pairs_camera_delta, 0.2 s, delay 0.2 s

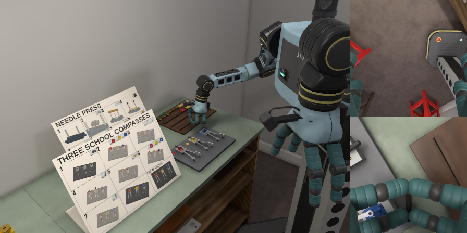R 97 41 1433, -20 89 42, -33 -46 82, 0, tips 19 -6 109, 19 7 109, -19 8 109, -19 -8 109. L 224 94 504, 5 86 51, -17 -49 85, 112, tips 19 66 131, 19 -66 131, -19 -66 131, -19 66 131. Base. Camera 814, -5 -86 -51

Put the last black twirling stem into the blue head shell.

R: position x=+10 y=+6 z=-6 rotation rx=+0.9 ry=+18.3 rz=+10.9 thumb thumb_x=+0 thumb_y=+1 thumb_z=-1 index index_x=+0 index_y=-2 index_z=-2 middle middle_x=+0 middle_y=-2 middle_z=-1 ring ring_x=+0 ring_y=+2 ring_z=-1 | L: position x=+0 y=+0 z=+0 rotation rx=+0.0 ry=-0.1 rz=+0.1 | base forward=+0 left=+0 turn_left=+0.0
